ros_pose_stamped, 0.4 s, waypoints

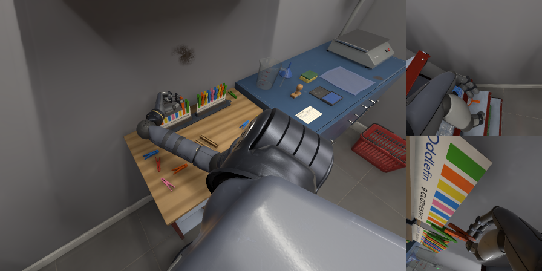R 498 -518 164, -41 -91 -6, 91 -41 4, 7, tips 16 34 124, 24 56 126, 6 56 125, -10 43 55, -22 42 51. L 551 350 211, 0 0 -100, -98 -19 0, 36, tips 15 -21 124, 24 -72 125, 6 -73 125, -10 -40 66, -21 -39 60. Base. Head -58 52. Camera 90 -64 664, 33 -53 -79, -85 -53 0
right_pose: {position: {x: 0.4978, y: -0.5181, z: 0.1640}, orientation: {x: 0.618, y: 0.383, z: -0.568, w: 0.386}}
right_gripper: {position: 0.0070}
right_thumb: {thumb_x: 0.0158, thumb_y: 0.0339, thumb_z: 0.1238}
right_index: {index_x: 0.0244, index_y: 0.0561, index_z: 0.1256}
right_middle: {middle_x: 0.0064, middle_y: 0.0557, middle_z: 0.1248}
right_ring: {ring_x: -0.0098, ring_y: 0.0431, ring_z: 0.0554}
right_little: {little_x: -0.0217, little_y: 0.0419, little_z: 0.0507}
left_pose: {position: {x: 0.5507, y: 0.3496, z: 0.2114}, orientation: {x: -0.772, y: 0.636, z: -0.002, w: 0.000}}
left_gripper: {position: 0.0364}
left_thumb: {thumb_x: 0.0152, thumb_y: -0.0211, thumb_z: 0.1239}
left_index: {index_x: 0.0237, index_y: -0.0724, index_z: 0.1251}
left_middle: {middle_x: 0.0064, middle_y: -0.0726, middle_z: 0.1251}
left_ring: {ring_x: -0.0099, ring_y: -0.0404, ring_z: 0.0661}
left_little: {little_x: -0.0211, little_y: -0.0395, little_z: 0.0597}
base: {forward: 0.0000, left: 0.0000, turn_left: 0.000}
head: {pan: -1.015, tilt: 0.903}

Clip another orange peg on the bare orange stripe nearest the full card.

right_pose: {position: {x: 0.4962, y: -0.5226, z: 0.1437}, orientation: {x: 0.618, y: 0.384, z: -0.567, w: 0.386}}
right_gripper: {position: 0.0005}
right_thumb: {thumb_x: 0.0195, thumb_y: 0.0514, thumb_z: 0.1176}
right_index: {index_x: 0.0216, index_y: 0.0440, index_z: 0.1207}
right_middle: {middle_x: 0.0057, middle_y: 0.0483, middle_z: 0.1213}
right_ring: {ring_x: -0.0100, ring_y: 0.0434, ring_z: 0.0550}
right_little: {little_x: -0.0213, little_y: 0.0419, little_z: 0.0507}
left_pose: {position: {x: 0.5508, y: 0.3498, z: 0.2112}, orientation: {x: -0.772, y: 0.636, z: -0.002, w: 0.000}}
left_gripper: {position: 0.0362}
left_thumb: {thumb_x: 0.0153, thumb_y: -0.0206, thumb_z: 0.1239}
left_index: {index_x: 0.0237, index_y: -0.0723, index_z: 0.1250}
left_middle: {middle_x: 0.0063, middle_y: -0.0727, middle_z: 0.1251}
left_ring: {ring_x: -0.0100, ring_y: -0.0405, ring_z: 0.0657}
left_little: {little_x: -0.0207, little_y: -0.0395, little_z: 0.0597}
